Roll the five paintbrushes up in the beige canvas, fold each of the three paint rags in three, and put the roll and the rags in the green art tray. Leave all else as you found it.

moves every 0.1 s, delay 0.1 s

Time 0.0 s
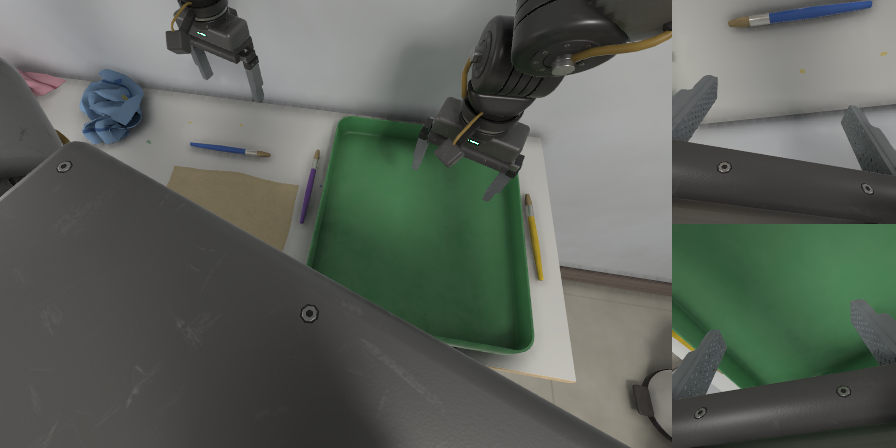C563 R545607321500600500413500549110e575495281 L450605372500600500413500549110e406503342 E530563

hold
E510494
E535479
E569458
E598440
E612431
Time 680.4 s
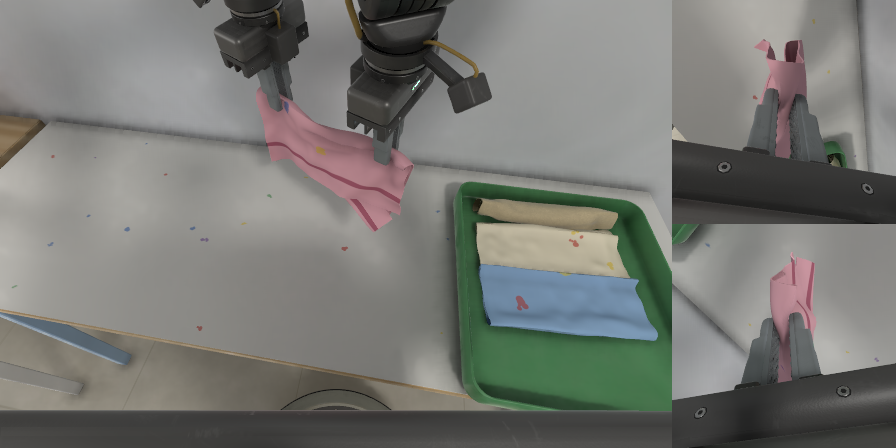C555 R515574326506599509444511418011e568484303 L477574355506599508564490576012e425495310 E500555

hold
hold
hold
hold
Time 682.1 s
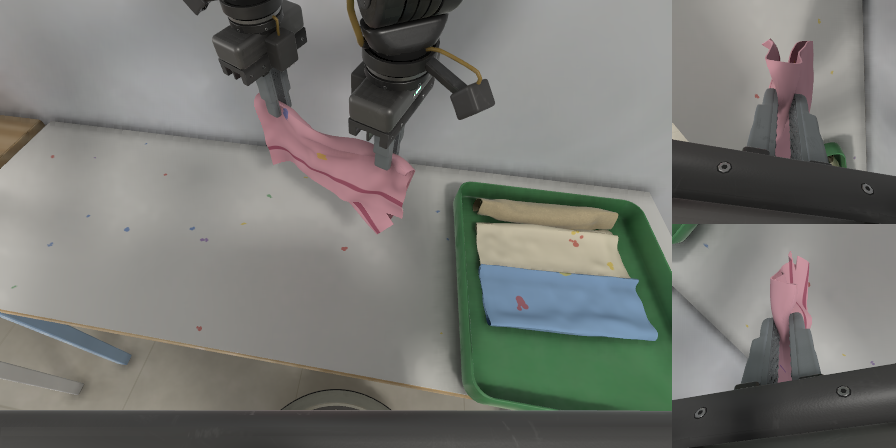C555 R516576323505599509449510415011e570485303 L477576349506600508558490581012e420496310 E500555

R502509483499491501500 L494509467499489501500
R503509483498491501500 L495509468498488501500
R503509483498491500500 L495509469498489500500
R502509483499491500500 L495509468498489500500e491500498
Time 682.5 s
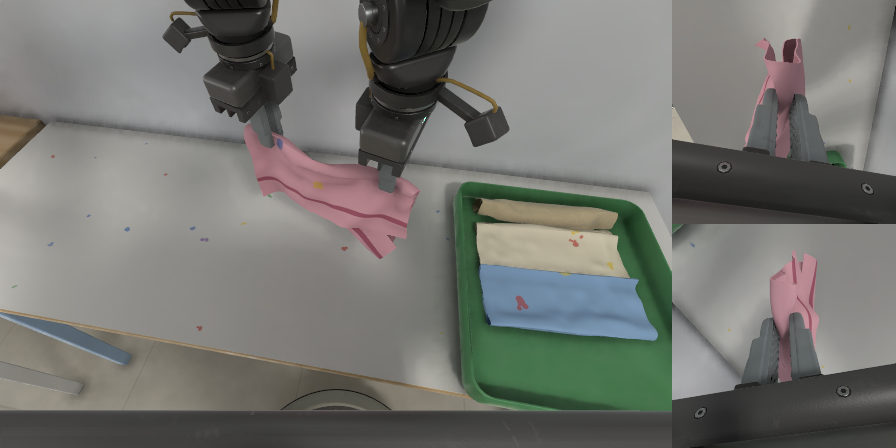C555 R516579318503600508458509410011e572486304 L475579338504600508547491588012e416496310 E500555

R502510483499491500500 L494509468499489500500
R502509483499490501500 L495509467499489501500
R503509483498491501500 L495509467499489501500
R503509483499491500500e501501501 L495509468498488500500
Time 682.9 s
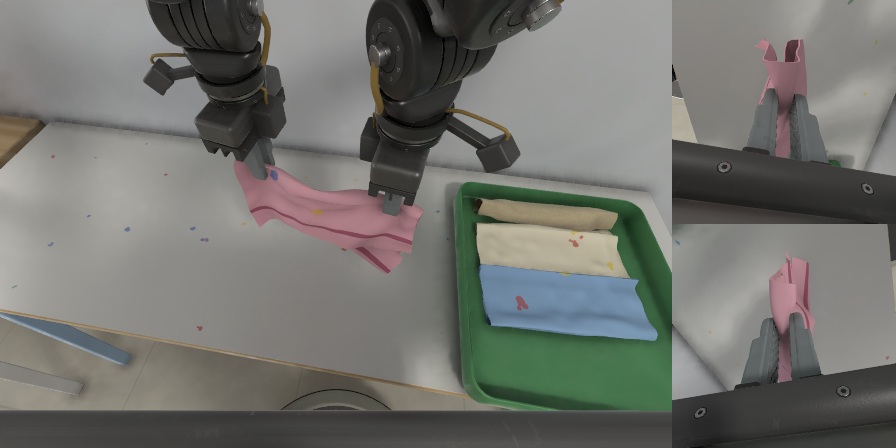C555 R518583310502600507471507404011e574488306 L473583324502600507532493595012e413497309 E500555

R502510483499491500500e498501500 L495509468498488500500
R501510484499491500500 L494510470498489500500
R501514490498494500500 L496514480
R502519497 L499518493
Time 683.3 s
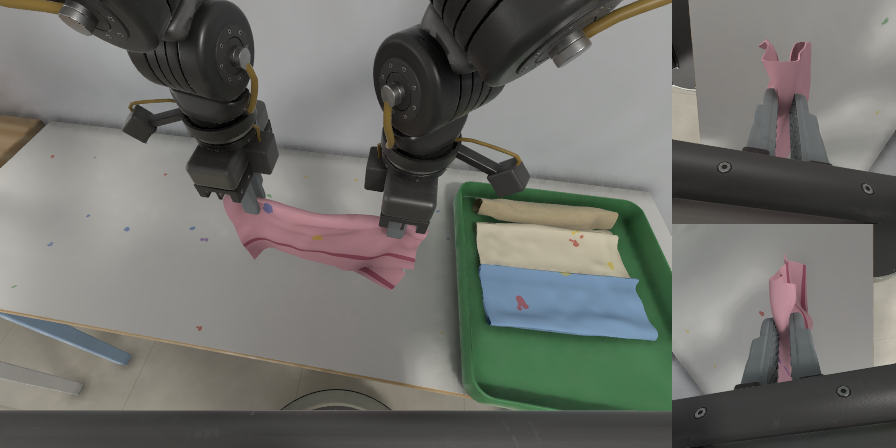C555 R518587304501600506483506402011e573489307 L471587312501600506517494598012e411498310 E500555

R502522502498500500500 L501522502498500501500
R501523505 L501523505
R501525509498500501500 L501525509498500500500e506517511
R502527513498500501500 L502527513498500500500
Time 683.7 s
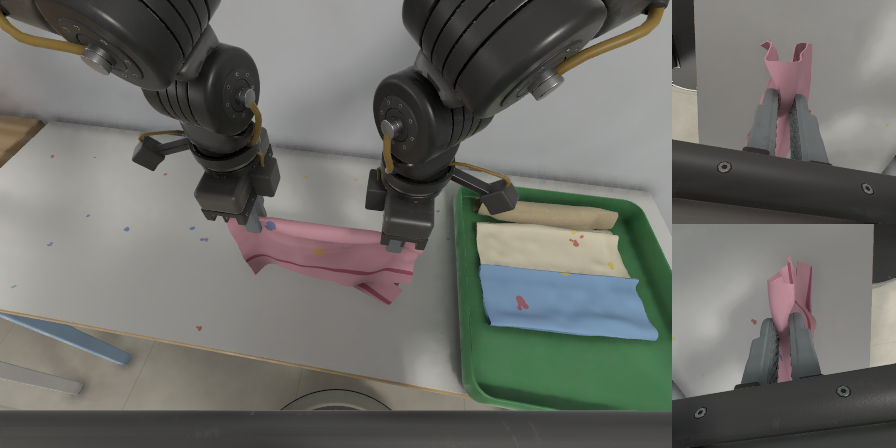C555 R519594304501600503484504401011e572494310 L471594312500600503516496599012e413503312 E500555

R503528517498500501500 L503528517498500500500
R503528518498500500500 L504528518498500500500
R504525518497500500500 L503525519498500501500
R503521518497500501500e504518508 L503521518497500501500
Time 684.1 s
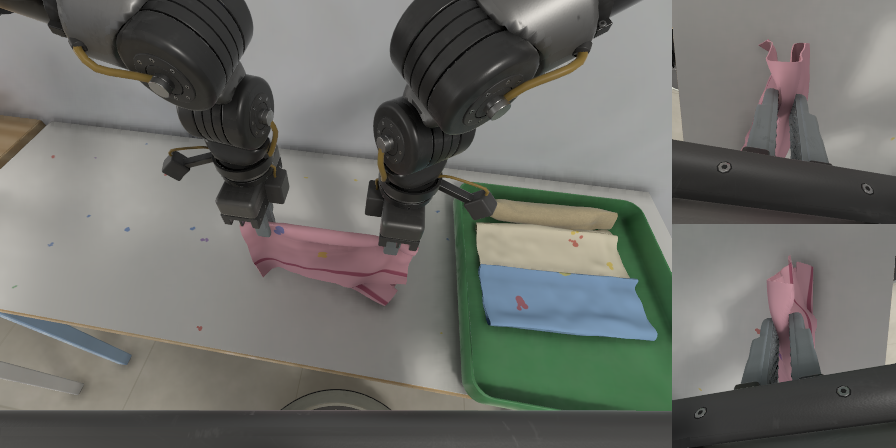C555 R520606311500600500484500401011e573507317 L472606319500600500516500599012e416514318 E500555

R503519518498500501500 L503519517
R503518518498500501500 L503518517498500500500
R503515517498500500500 L503515517498500500500
R503512517498500500500 L503513517497500500500
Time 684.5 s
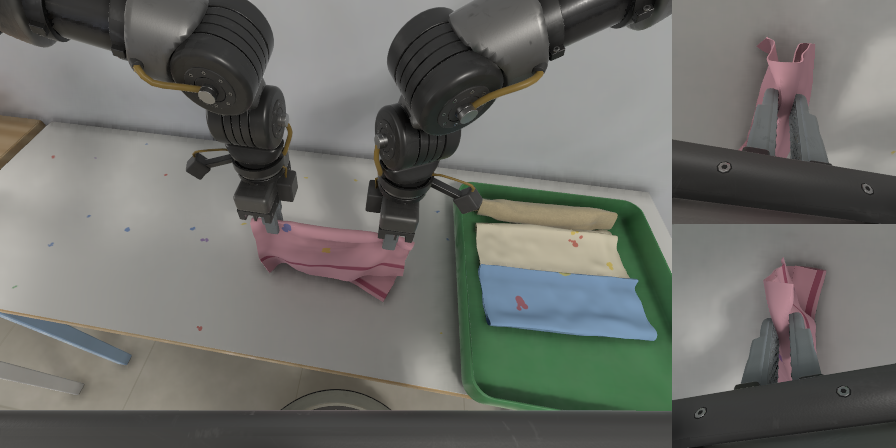C555 R521614318499600496484496401011e574513320 L473614326499600496516504599012e418520321 E500555

R503511516498500500500 L503511516
R503511515498500501500 L502511516499500500500
R502511515498500501500 L503511516499500500500
R503512515 L503512515498500501500
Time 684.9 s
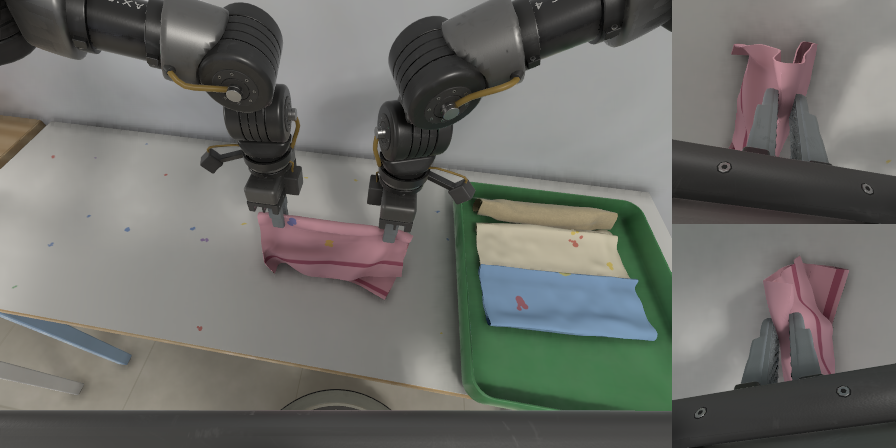C555 R522619324499600493484493402011e575517322 L474619332499600493516507598012e421524323 E500555

R503513516499500500500 L503512515498500501500
R503513516498500500500 L502512516498500500500
R502512515 L503513515498500500500
R502513515498500501500 L502514515498499500500
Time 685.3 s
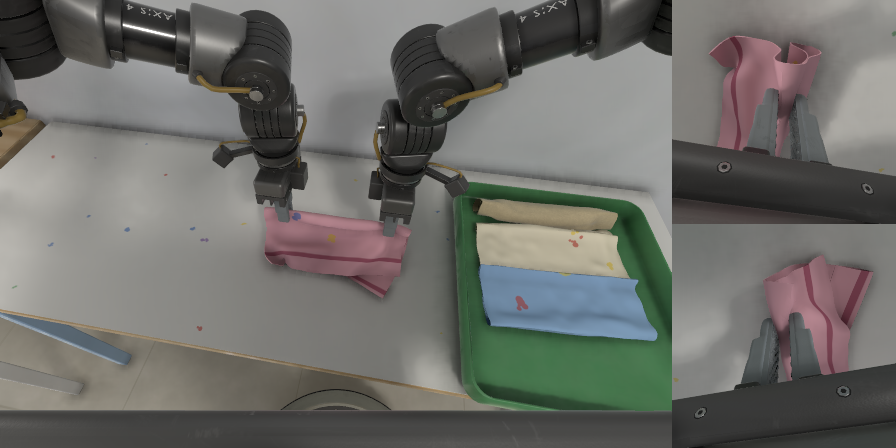C555 R523623330499600491484490402011e575521323 L475623338498600490517510598012e424527324 E500555

R502513514497500501500 L503513515498500501500
R503514515497500501500 L503513515497500501500e515507502
R503517517 L503517516
R503521517 L503520517
